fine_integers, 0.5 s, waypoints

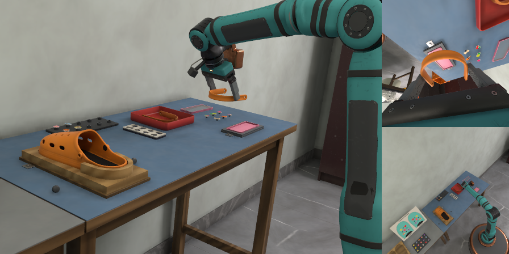R 698 -178 141, -3 -51 -86, 100 -5 0, 100. Base. Camera -261 946 442, 67 -69 -28, -69 -72 9
69790,-17792,14090,19736,18758,-5395,10021,0,0,0

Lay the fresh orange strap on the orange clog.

63701,1392,13864,13101,23131,-3485,9400,-3,1,-3
